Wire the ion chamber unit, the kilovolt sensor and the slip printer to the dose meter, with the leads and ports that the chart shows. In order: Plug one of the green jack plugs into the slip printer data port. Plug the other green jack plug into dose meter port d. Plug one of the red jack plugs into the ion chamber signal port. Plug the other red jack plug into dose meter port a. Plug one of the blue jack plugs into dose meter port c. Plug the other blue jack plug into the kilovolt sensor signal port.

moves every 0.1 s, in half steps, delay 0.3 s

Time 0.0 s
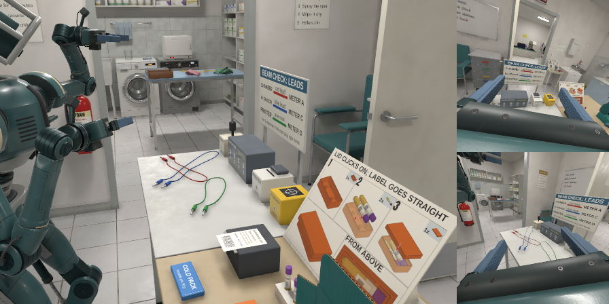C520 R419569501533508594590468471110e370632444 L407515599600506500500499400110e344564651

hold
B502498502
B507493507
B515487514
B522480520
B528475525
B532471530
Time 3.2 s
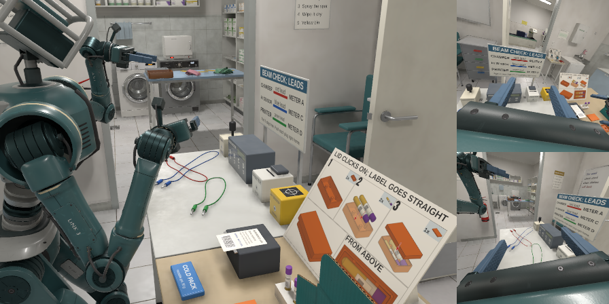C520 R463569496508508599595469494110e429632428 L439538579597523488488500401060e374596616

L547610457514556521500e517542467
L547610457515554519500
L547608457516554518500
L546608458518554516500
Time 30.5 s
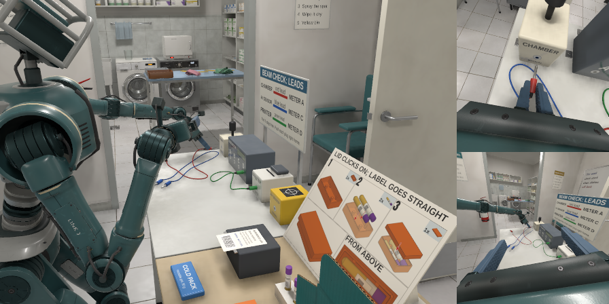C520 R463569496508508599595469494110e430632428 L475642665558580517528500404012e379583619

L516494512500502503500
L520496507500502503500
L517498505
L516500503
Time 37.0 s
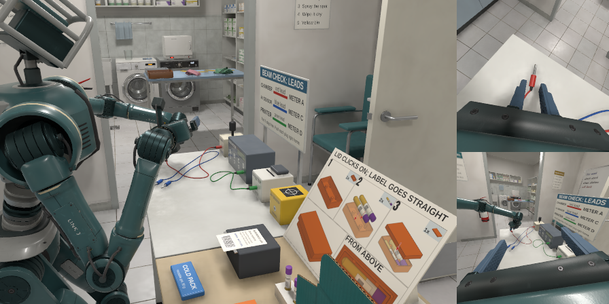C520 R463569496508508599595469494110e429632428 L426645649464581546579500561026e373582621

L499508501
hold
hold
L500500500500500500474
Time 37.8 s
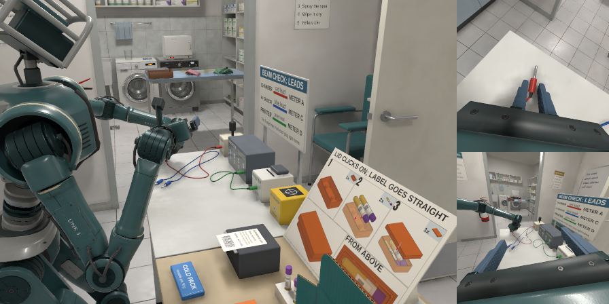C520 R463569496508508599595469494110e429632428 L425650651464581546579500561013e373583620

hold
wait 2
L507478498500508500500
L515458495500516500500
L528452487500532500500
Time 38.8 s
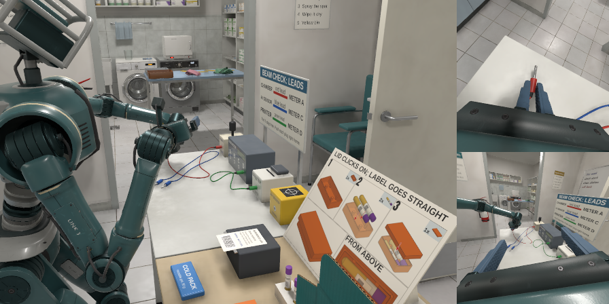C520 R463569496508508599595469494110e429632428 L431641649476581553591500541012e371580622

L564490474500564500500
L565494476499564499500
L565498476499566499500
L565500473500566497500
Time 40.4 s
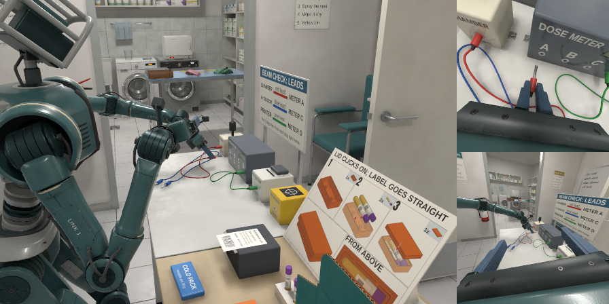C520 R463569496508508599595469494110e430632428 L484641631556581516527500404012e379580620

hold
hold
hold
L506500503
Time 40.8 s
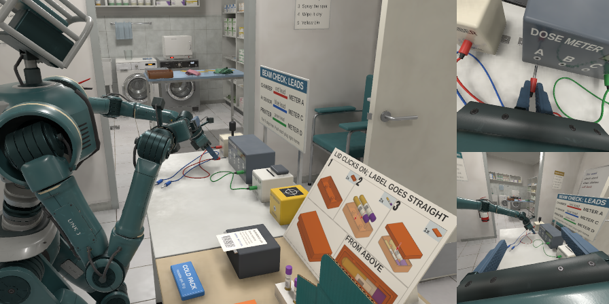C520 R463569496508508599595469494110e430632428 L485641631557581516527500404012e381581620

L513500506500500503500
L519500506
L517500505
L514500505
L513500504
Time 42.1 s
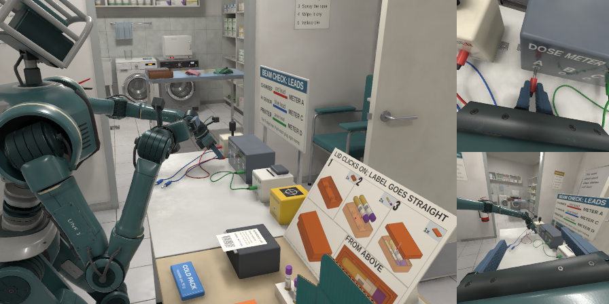C520 R463569496508508599595469494110e430632428 L492641633555582515527500404012e388582617

L534496510
hold
hold
hold
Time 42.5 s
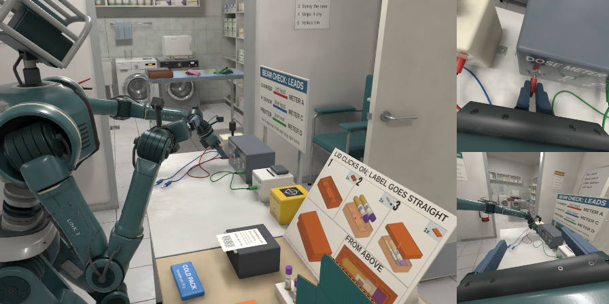C520 R462569496508508599595468494110e429632428 L495641634554583515527500404012e394583615

L507496501
L500498500
L499498499
hold
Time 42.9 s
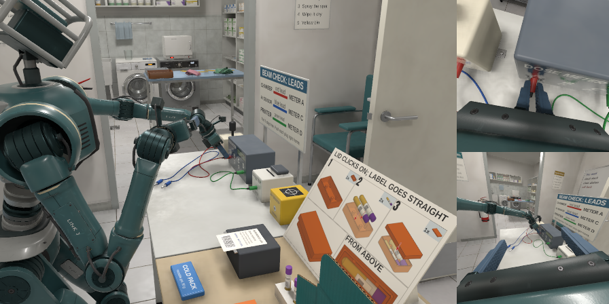C520 R463569496508508599595468494110e430632428 L496642634554583515527500404012e394583615

hold
L501498501500500500521
L503498500
hold
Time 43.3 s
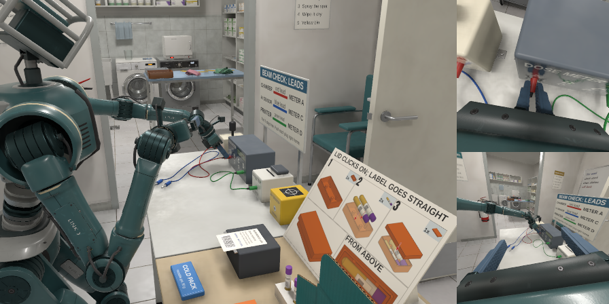C520 R463569496508508599595469494110e430632428 L496641634555582516527500404012e393583615

L500502500
hold
hold
hold
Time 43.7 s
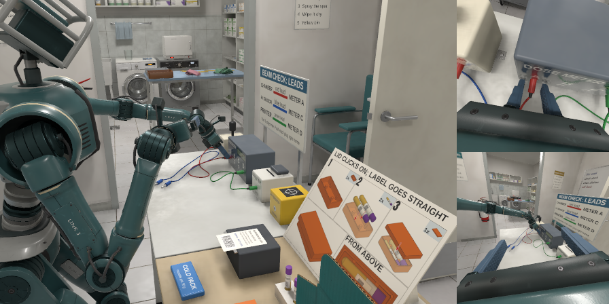C520 R463569496508508599595469494110e430632428 L497641634555582516527500404033e393583615

hold
L484484494500504500500e481484512
L467466486500510500500
L455458481500528500500
L450464471500550500500
L449472467499562499500
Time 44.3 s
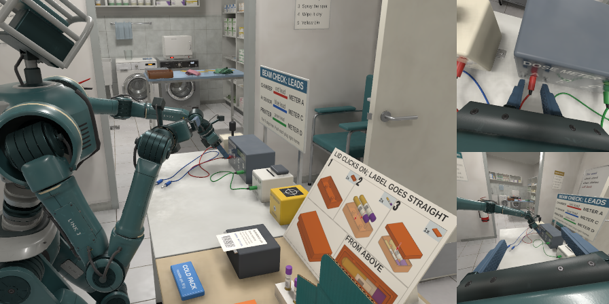C520 R463569496508508599595469494110e430632428 L492637632556582513521501402033e389580617

L446476464499568499500
L446482462500570500500
L447486460500570500500
L447490457499570501500
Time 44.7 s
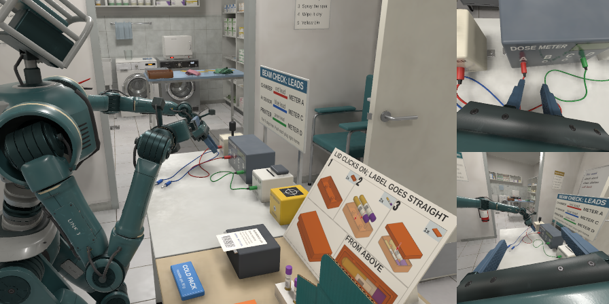C520 R463569496508508599595469494110e429632428 L481631625556582487476501403033e377577621

L447494457499570501500
L447498457500570500500
L447498457500570500500
L447502454500570500500
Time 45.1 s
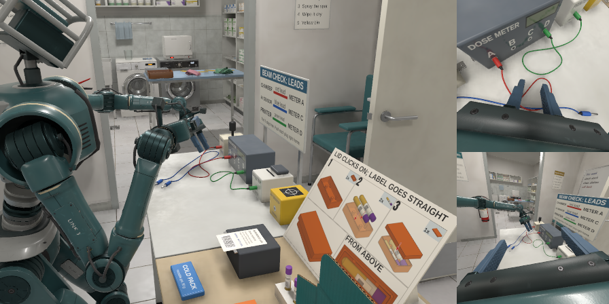C520 R463569496508508599595469494110e429632428 L471629617544583464436500423033e374577622

L450504454500570500500
L448506456499570501500
L448510456499568501500
L451516456500568500500
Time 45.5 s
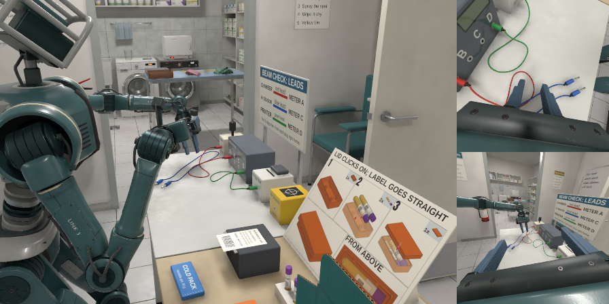C520 R463569496508508599595469494110e429632428 L459629608520583448406501465033e375578621

L453520457500568500500e524502495
L457524461500560500500e521504495
L466526466501550501500
L475530472501534501500
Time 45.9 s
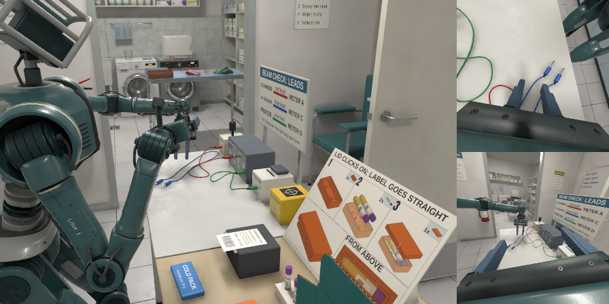C520 R463569496508508599595469494110e429632428 L449633598492583444401500515033e379579620

L482530478500520500500
L489522488
L497512494500502500500
L500504497
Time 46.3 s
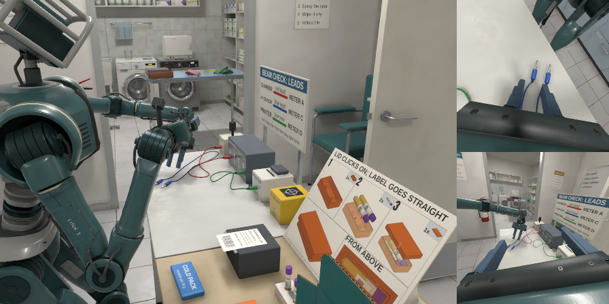C520 R463569496508508599595469494110e429632428 L443639591476583449410500543033e382581619

L501502499500500500500
L500500500
hold
hold
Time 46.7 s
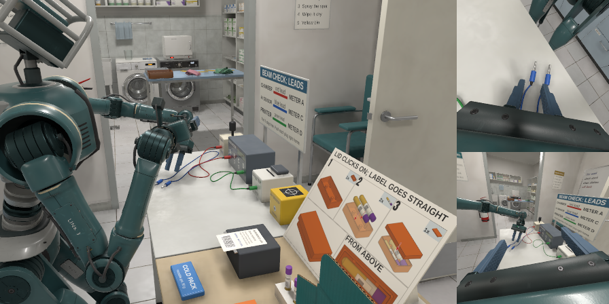C520 R463569496508508599595469494110e429632428 L442640591476583450410500543033e382582619

hold
L492514485500500500494
L486528471
L486538471
L489540479
L494532486
L497522494
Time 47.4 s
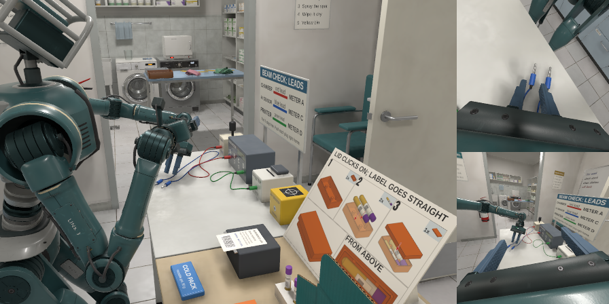C520 R463569496508508599595469494110e429632428 L441644587476583450410500543027e380584619

L500510497
hold
L500500500
L499500501500502500473
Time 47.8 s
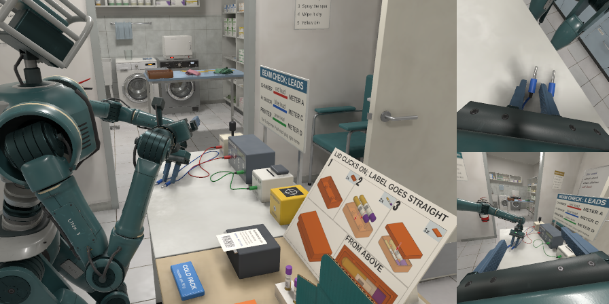C520 R463569496508508599595469494110e429632428 L439650585476583450410500543027e380586618

hold
hold
hold
hold
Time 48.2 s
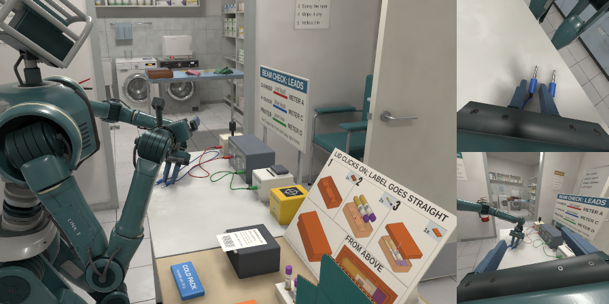C520 R463569496508508599595469494110e429632428 L439651585475583450410500544017e380586618

hold
L507478501500492500500
L513458504500480500500
L523456507500464500500
L532464510500450500500
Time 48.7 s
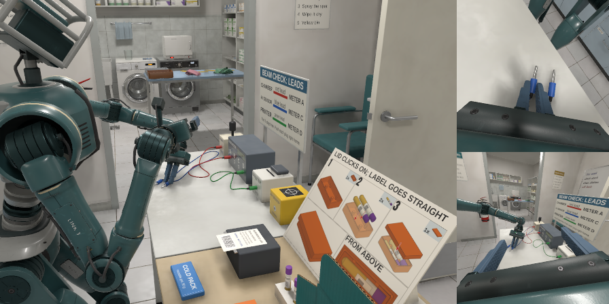C520 R463569496508508599595469494110e429632428 L439650585476583450410500543012e380585619

L542472514500440500500
L548478516500434500500
L550484516500432500500
L553490516500432500500
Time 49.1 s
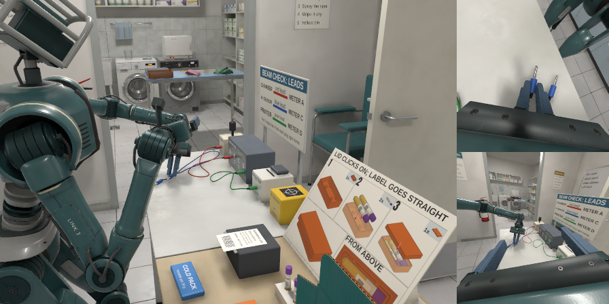C520 R463569496508508599595469494110e429632428 L445641586492583445401500514012e375582621

L553494516500432500500
L552496517500432500500
L552498517500434500500
L553500519500434500500e503488503
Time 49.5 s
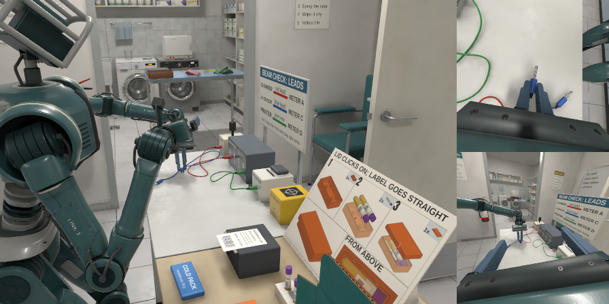C520 R463569496508508599595469494110e429632428 L456638590520583448407500464012e371580621

L555500517500432500500e510492501
L553500516501432501500
L552502514501432501500
L553502516500430500500
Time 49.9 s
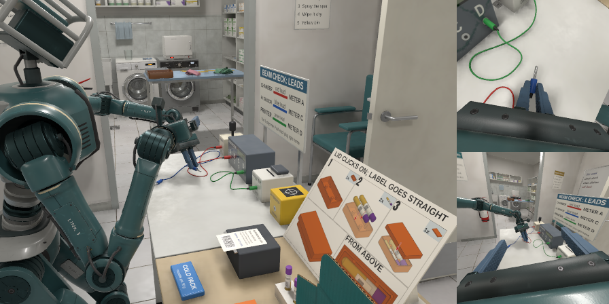C520 R463569496508508599595469494110e429633428 L468638594542583464435500424012e371579622

L555504517500430500500
L553506516500432500500
L548512516500438500500
L543516515500448500500
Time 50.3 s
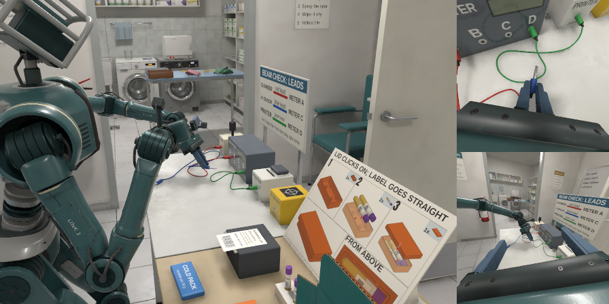C520 R463569496508508599595469494110e430632428 L479638597554583489481500402012e379581620

L539516514500466500500
L533514511501480501500
L523508507
L513502504500498500500
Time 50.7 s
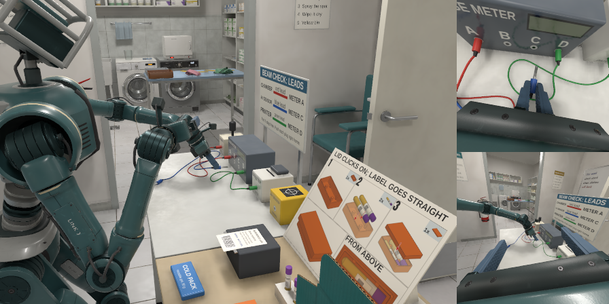C520 R463569496508508599595469494110e430632428 L490641601554583513524500403012e390586616

hold
hold
L500500500
hold
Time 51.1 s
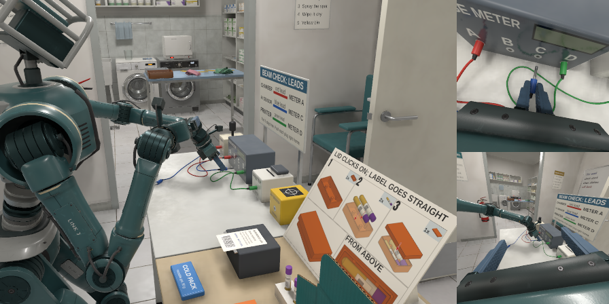C520 R463569496508508599595469494110e430632428 L494642602553583515528500404012e393587614

hold
L507498504501498496500
L516498506501498493500
L519498506501498496500
L519498506
L516498503501500499500
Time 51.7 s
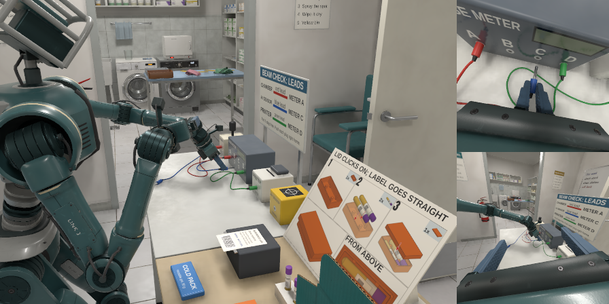C520 R463569496508508599595469494110e430632428 L495642603555582516528500404012e393587613

L513500504
hold
hold
hold
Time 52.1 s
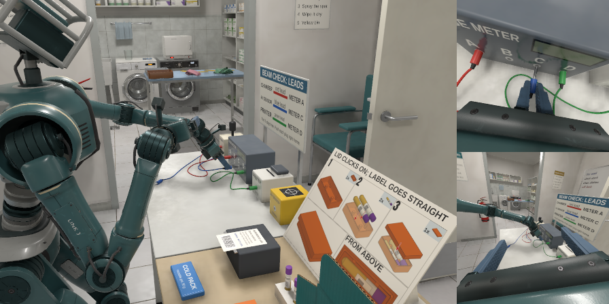C520 R463569496508508599595469494110e430632428 L499642604556581517529500404012e396588612

L511498502
L522498506
L526498507
L529496507
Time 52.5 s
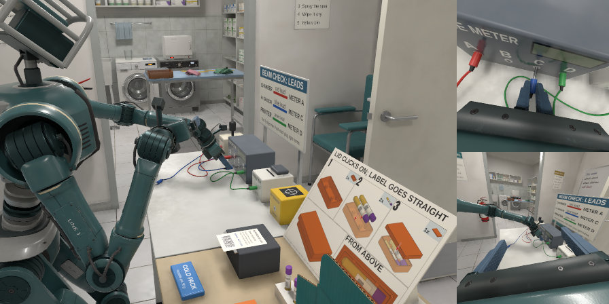C520 R463569496508508599595469494110e430632428 L499642604556581517529500404012e397588612

L530496508
L533498508
L527498509
hold
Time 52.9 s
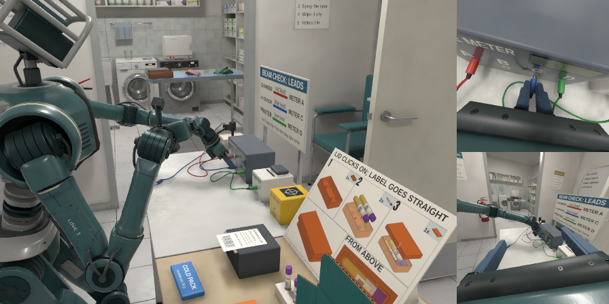C520 R462569496508508599595468494110e429632428 L503642605554582517529500404012e401588609

hold
hold
L504498501
L499500499
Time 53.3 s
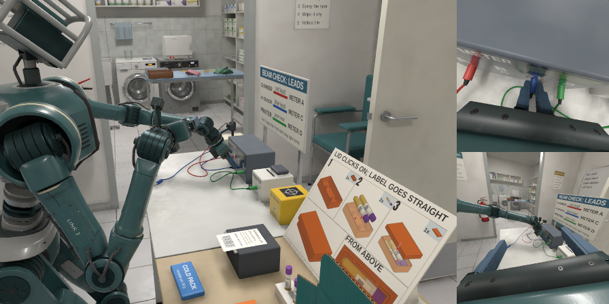C520 R462569496508508599595468494110e430632428 L505642606554582516529500404012e402588608

L496500499
hold
hold
L499500499500500500521
hold
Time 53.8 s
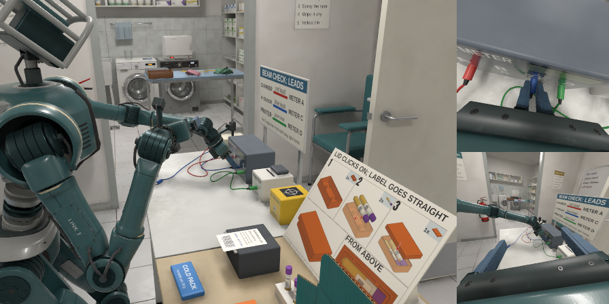C520 R463569496508508599595469494110e430632428 L505642606556581517529500404012e401588609

L500500500
hold
L500500500
hold
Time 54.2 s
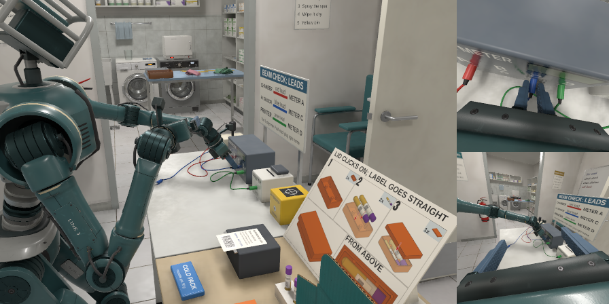C520 R463569496508508599595469494110e430632428 L505642605556581517529500404026e401588609

hold
hold
L484484497500502500500
L469468493500508500500
L454462491500526500500
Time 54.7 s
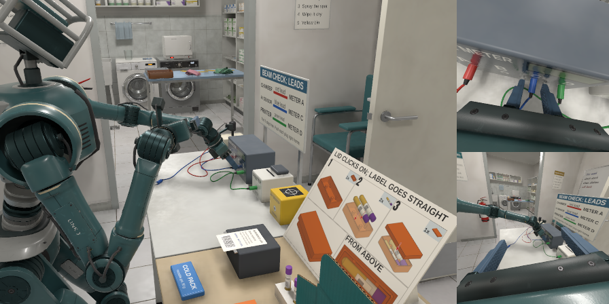C520 R463569496508508599595469494110e430632428 L505642606556581517529500404033e401588609

L446466491499544501500
L440472494499556501500
L439478493500562500500
L439484493499564499500
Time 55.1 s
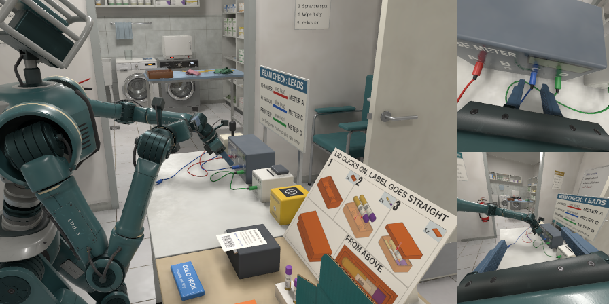C520 R463569496508508599595469494110e430632428 L498636604558581510516501401033e391584615

L437486495497564500500
L437488495500564500500
L435492495500564500500
L436496496500564500500
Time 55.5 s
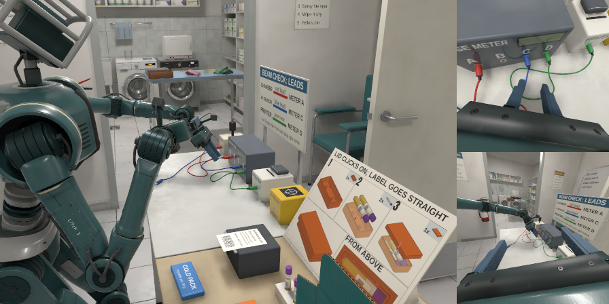C520 R463569496508508599595469494110e430632428 L485631603556581483471500404033e378580620

L436498496500564500500e483492504
L436500496499564501500e490494502
L436500496499562501500e496494502
L436502496500562500500
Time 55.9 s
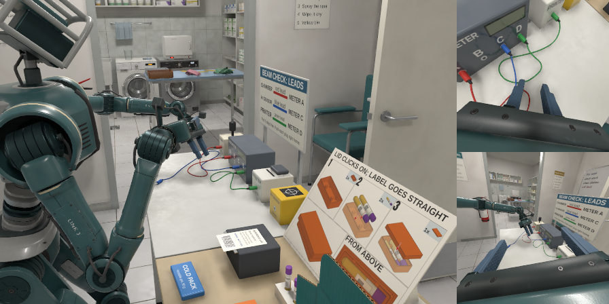C520 R463569496508508599595469494110e429632428 L469630601539582458427501432033e372578622

L436504496500562500500
L437508495500564500500
L437512495500564500500
L437516492501562501500
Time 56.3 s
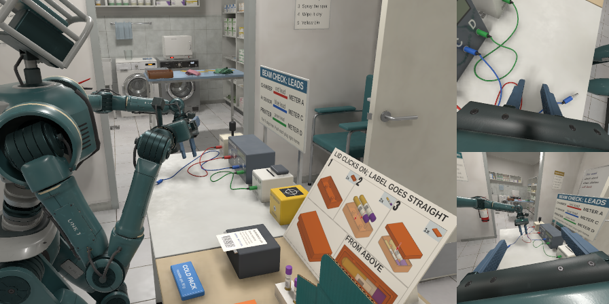C520 R463569496508508599595469494110e430633428 L457630600519582446406500467033e372577622

L440520489501562501500
L447524487500556500500
L455528487500546500500
L465530488500530500500
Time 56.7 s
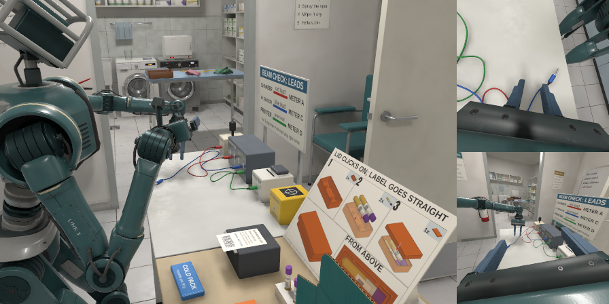C520 R463569496508508599595469494110e430633428 L443633599493582444401500513033e373579622

L477530487500516500500
L488522492
L496512496500502500500
hold
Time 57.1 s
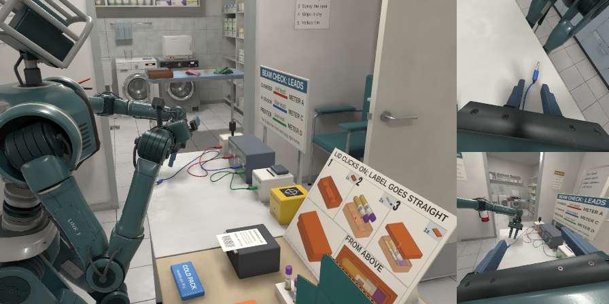C520 R463569496508508599595469494110e430632428 L434639596477582448409500542033e373580621

hold
hold
L495510485501500501493
L487524472501502501500
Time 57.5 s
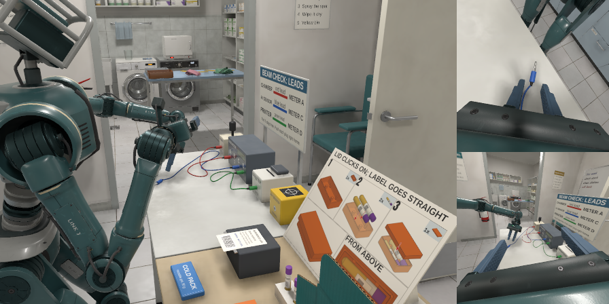C520 R463569496508508599595469494110e430633428 L433641595475582449410500543033e373581621

L487534472
L491536481
L494530489
L497520494
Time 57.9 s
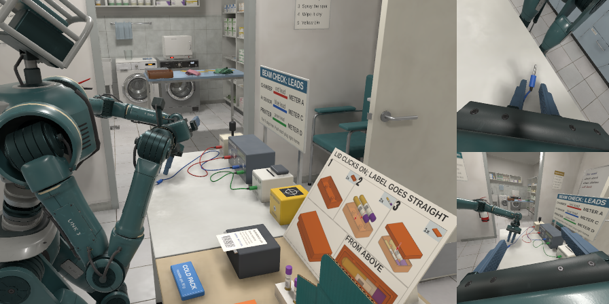C520 R463569496508508599595469494110e430633428 L431645591474583450410499544026e372582621

L500510497
hold
hold
L500500500501500499474
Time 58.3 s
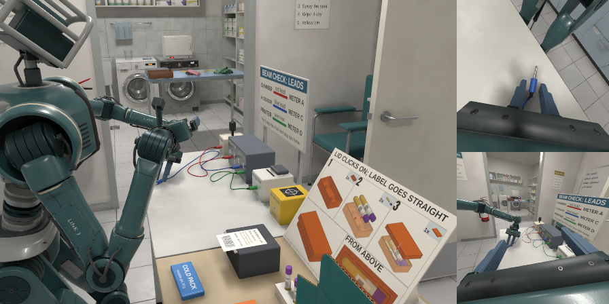C520 R463569496508508599595469494110e430633428 L431650589475583450410499544026e372584620

hold
hold
hold
hold
hold
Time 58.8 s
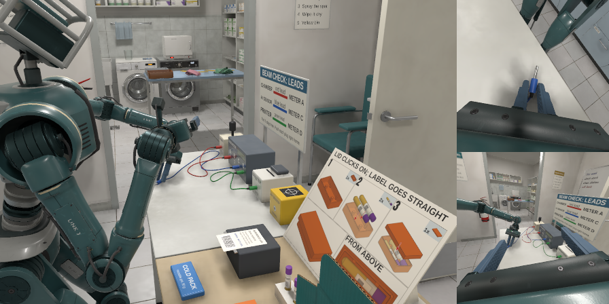C520 R463569496508508599595469494110e430633428 L431650589475583450410500544013e372584620

L508480494499496501500
L519462485499488501500
L539456465500472503500
L558460448502456504500
L572468436500446506500
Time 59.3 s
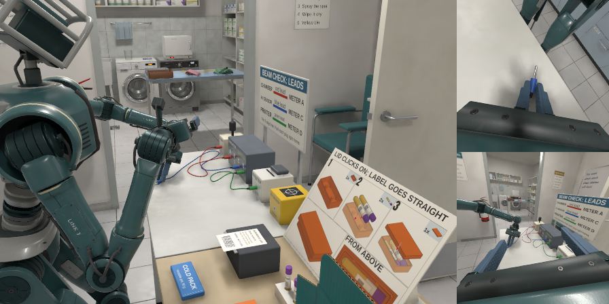C520 R463569496508508599595469494110e430632428 L432647588476583449409499542012e373583621

L576478431500440506500e527502494
L580484429500436506500
L580490429500436506500
L581492428499436507500
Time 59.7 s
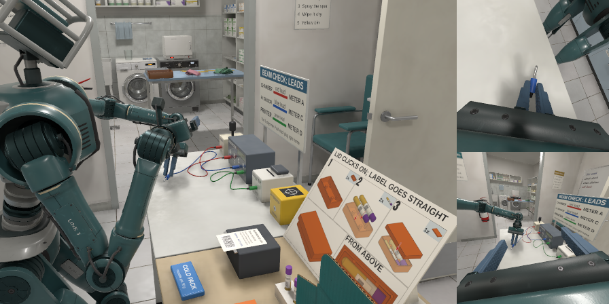C520 R463569496508508599595469494110e430632428 L445640577491582444401496509012e377583620

L580494427497436506500
L580498427497436506500
L580500429497436506500
L583500429496436504500
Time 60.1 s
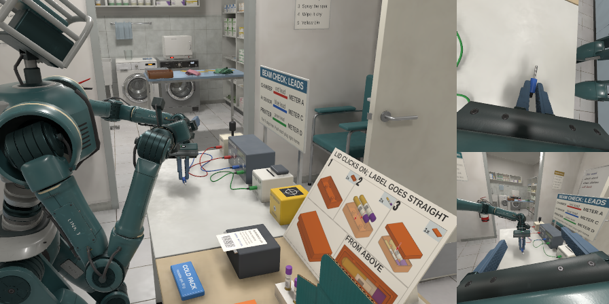C520 R463569496508508599595469494110e429632428 L463638561514582445408491463012e386586617

L581502428497438503500
L581502428497436503500
L580502429494436503500
L580502429496436502500
